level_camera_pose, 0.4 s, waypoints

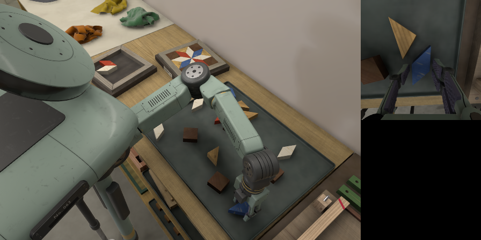R 197 844 363, 0 100 0, 54 0 -84, 51. Base. Camera 882, 0 76 65, 100 1 0
R549711341500600500554500416051 B500500500

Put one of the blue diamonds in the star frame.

R549711341500600500554500416011
